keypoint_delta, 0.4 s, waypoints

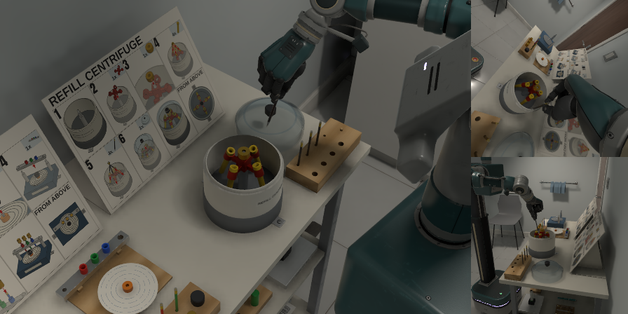R 95 898 996, -16 98 11, -70 -3 -72, 0, tips 15 38 125, 16 55 126, 7 44 71, -10 41 62, -21 40 56. Base. Camera 1169, 1 74 68, 100 -1 0

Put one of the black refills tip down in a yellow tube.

R445501440476494509479494506t501504499i500497499m500500501r500499500l500500500 B500500500
